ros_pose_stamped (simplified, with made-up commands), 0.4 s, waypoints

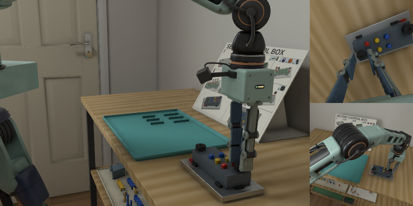R 702 -20 77, 0 -1 -100, -52 85 -1, 33. Base. Camera 708 -655 338, -28 93 -24, 96 29 0
pose: {position: {x: 0.7015, y: -0.0205, z: 0.0773}, orientation: {x: -0.270, y: 0.963, z: -0.003, w: 0.001}}
gripper: {position: 0.0328}
base: {forward: 0.0000, left: 0.0000, turn_left: 0.000}

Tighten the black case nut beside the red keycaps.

pose: {position: {x: 0.7015, y: -0.0208, z: 0.0771}, orientation: {x: -0.633, y: 0.774, z: -0.003, w: 0.002}}
base: {forward: -0.0002, left: 0.0001, turn_left: 0.000}
